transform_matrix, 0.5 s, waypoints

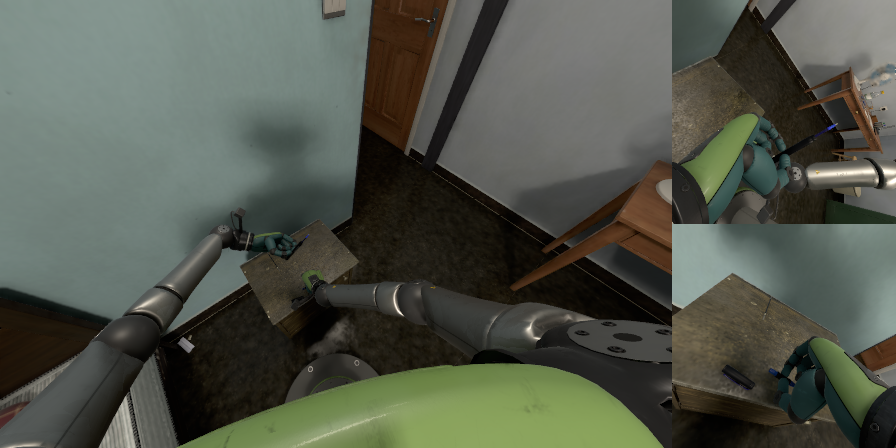R 480 7 30, 8 11 -99, 97 21 10, 0, tips 18 36 105, 19 53 108, 7 45 63, -10 42 56, -22 42 51. L 491 23 306, -73 -66 -16, -64 59 49, 0, tips 18 -36 106, 19 -56 107, 6 -45 62, -10 -43 56, -22 -42 51. Camera 121 -18 949, 57 -15 -81, -25 -97 0
right matrix: -0.218 0.973 0.078 0.480 0.972 0.209 0.106 0.007 0.087 0.099 -0.991 0.030; gripper: 0.000; thumb: 0.018 0.036 0.105; index: 0.019 0.053 0.108; middle: 0.007 0.045 0.063; ring: -0.010 0.042 0.056; little: -0.022 0.042 0.051
left matrix: 0.229 -0.640 -0.733 0.491 -0.464 0.590 -0.660 0.023 0.856 0.492 -0.162 0.306; gripper: 0.000; thumb: 0.018 -0.036 0.106; index: 0.019 -0.056 0.107; middle: 0.006 -0.045 0.062; ring: -0.010 -0.043 0.056; little: -0.022 -0.042 0.051

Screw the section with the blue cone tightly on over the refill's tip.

right matrix: -0.299 0.864 0.405 0.494 0.954 0.280 0.109 -0.027 -0.020 0.419 -0.908 0.142; thumb: 0.020 0.049 0.098; index: 0.022 0.041 0.100; ring: -0.010 0.044 0.055; little: -0.021 0.041 0.052
left thumb: 0.018 -0.041 0.103; index: 0.020 -0.050 0.103; middle: 0.006 -0.045 0.063; ring: -0.010 -0.043 0.055
